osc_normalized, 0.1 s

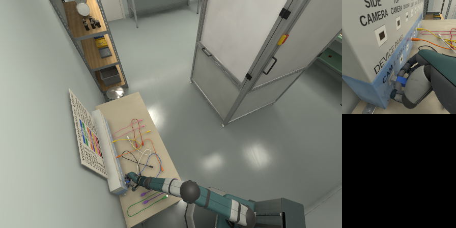R 795 30 44, 47 52 -71, 71 -70 -5, 4, tips 15 33 107, 18 59 108, 7 45 62. Base. Camera 432 115 1283, 17 -51 -84, -95 -32 1

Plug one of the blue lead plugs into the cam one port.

[-0.007, -0.006, 0.000, 0.003, 0.003, -0.005, 1.00, 0.000, 0.000, 0.000, 0.000, 0.000, 0.000, 0.000, 0.000, 0.000, 0.000, 0.000, 0.001]
